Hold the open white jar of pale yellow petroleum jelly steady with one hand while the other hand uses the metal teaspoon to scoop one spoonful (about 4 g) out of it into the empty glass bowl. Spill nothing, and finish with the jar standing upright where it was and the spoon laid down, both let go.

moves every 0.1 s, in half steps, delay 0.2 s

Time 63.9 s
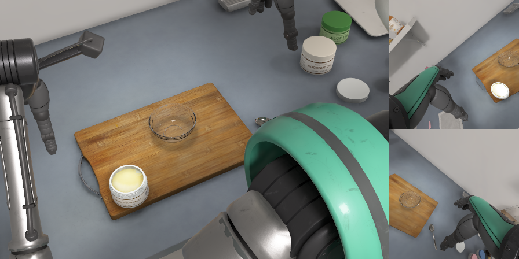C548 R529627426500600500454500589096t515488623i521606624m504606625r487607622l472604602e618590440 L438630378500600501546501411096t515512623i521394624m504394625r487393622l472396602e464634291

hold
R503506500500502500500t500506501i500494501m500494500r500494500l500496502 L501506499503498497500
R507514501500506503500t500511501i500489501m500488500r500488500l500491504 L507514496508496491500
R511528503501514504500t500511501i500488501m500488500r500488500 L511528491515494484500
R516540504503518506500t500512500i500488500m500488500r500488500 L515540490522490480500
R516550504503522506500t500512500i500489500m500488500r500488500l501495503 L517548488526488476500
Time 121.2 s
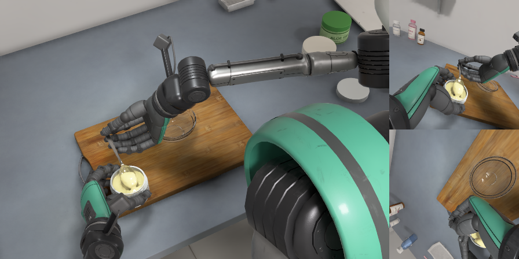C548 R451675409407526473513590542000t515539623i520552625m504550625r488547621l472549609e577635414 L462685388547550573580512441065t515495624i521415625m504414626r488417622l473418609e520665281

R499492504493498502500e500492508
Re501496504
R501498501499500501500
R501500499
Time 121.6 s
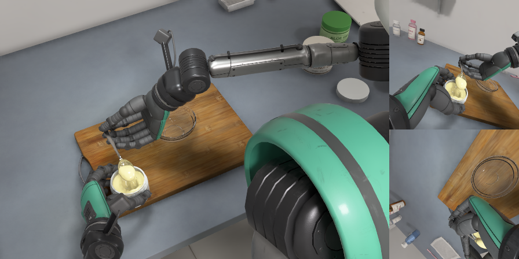C548 R451673410407522469510593537000t515539623i520552625m504550625r488547621l472549609e577633416 L462685388547550573580512441065t515495624i521415625m504414626r488417622l473418609e520665281

hold
hold
hold
hold
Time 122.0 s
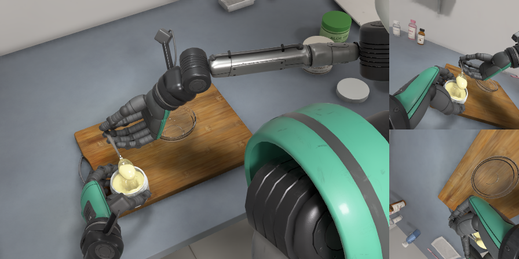C548 R451673410407522470510593536000t515539623i520552625m504550625r488547621l472549609e577632416 L462685388547550573580512441065t515495624i521415625m504414626r488417622l473418609e520665281

hold
hold
hold
hold
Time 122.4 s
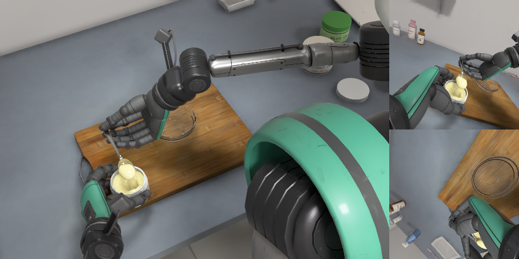C548 R451673410407522470510593536000t515539623i520552625m504550625r488547621l472549609e577632416 L462685388547550573580512441065t515495624i521415625m504414626r488417622l473418609e520665281

R506492511507498501500
R513484527514498503500
R523474545523496505500
R531468555531494508500
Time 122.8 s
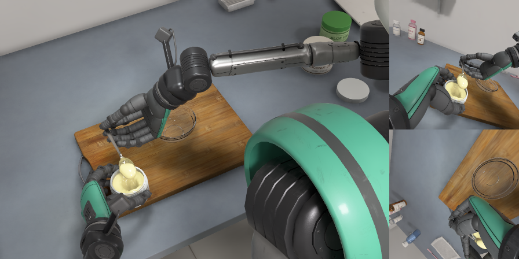C548 R452672411407522470509592539000t515539623i520552625m504550625r488547621l472549609e578632417 L462685388547550573580512441065t515495624i521415625m504414626r488417622l473418609e520665281

R535464559536492509500e543482542
R535464556536494509500e544490535
R535464553534494508500e544504526
R533466549536494509500
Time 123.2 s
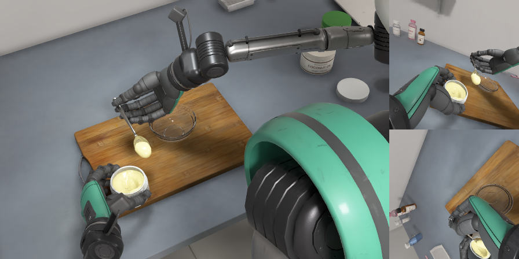C548 R458666422407524471503581558000t515539623i520552625m504550625r488547621l472549609e585630424 L462685388547550573580512441065t515495624i521415625m504414626r488417622l473418609e520665281

R530468541537492508500
R527470529538492509500e538506515
R523474517538494509500e534518505
R520478505536494509500e528524500
